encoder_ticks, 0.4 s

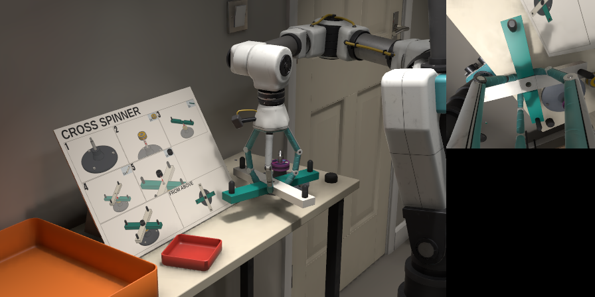R joints 101 23 -90 115 -87 92 -25, 390 19 864, 1 -3 -100, 44 -90 3, 43, tips 0 -11 198, 31 18 199, -32 18 199. Torso joints 246. Base. Camera -398 1277 1476, 56 -76 -33, -81 -59 -1
3199,2314,1026,3354,1055,3095,1769,43,0,-11,198,31,18,199,-32,18,199,246,0,0,2048

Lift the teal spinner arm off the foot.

3185,2312,1016,3357,1037,3084,1785,28,0,17,186,-7,-8,183,8,-7,184,246,0,0,2048
